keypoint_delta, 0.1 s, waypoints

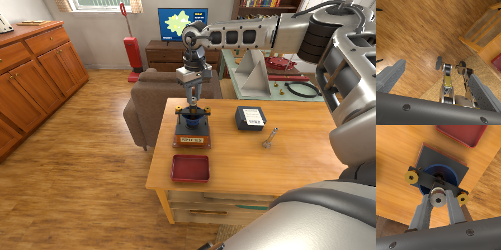R 21 320 454, 0 100 0, -82 0 -58, 26. L -426 123 127, 0 100 0, 89 0 45, 110. Base. Head -27 46. Camera 550, 0 72 70, 100 0 0

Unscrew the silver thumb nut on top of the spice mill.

R500500500509501505492501494 L500500501 B500500500 E501500
